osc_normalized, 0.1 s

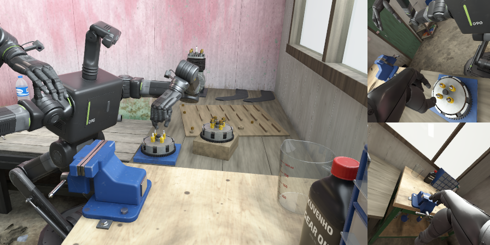R 329 -378 303, 35 0 -94, 94 1 35, 96, tips 15 -12 123, 21 106 124, 4 106 125, -13 107 122, -28 104 102. L 460 -14 137, 0 0 -100, 39 92 0, 14, tips 16 -27 124, 15 -68 125, 6 -43 74, -10 -41 66, -21 -40 59. Base. Camera 1056 -906 541, -46 82 -34, 87 50 2

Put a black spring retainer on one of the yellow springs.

[0.000, 0.000, 0.000, 0.000, 0.000, 0.000, -1.00, 0.000, 0.000, 0.000, 0.000, 0.000, 0.000, 0.000, 0.000, 0.000, 0.000, 0.000, 0.000, 0.000, 0.000, 0.000, -0.002, 0.003, 0.000, 0.000, 0.000, 0.000, 0.72, 0.000, 0.000, 0.000, 0.000, 0.000, 0.000, 0.000, 0.000, 0.000, 0.000, 0.000, 0.000, -0.002, 0.006, 0.005, 0.000, 0.000, 0.000]
